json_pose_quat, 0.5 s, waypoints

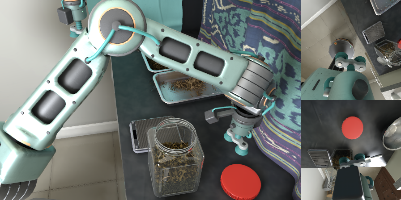R 497 -564 197, 0 1 -100, -49 -87 -1, 40. L 450 -90 377, 0 0 -100, 0 -100 0, 40. Camera 11 -646 777, 59 43 -69, 58 -81 -1
{"right": {"position": [0.497, -0.564, 0.197], "rotation": [0.003, -0.967, 0.254, 0.000], "gripper": 0.040}, "left": {"position": [0.450, -0.090, 0.377], "rotation": [0.000, 1.000, 0.000, 0.000], "gripper": 0.040}}

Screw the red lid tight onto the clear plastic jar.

{"right": {"position": [0.523, -0.608, 0.040], "rotation": [0.005, -0.943, 0.332, -0.001]}}
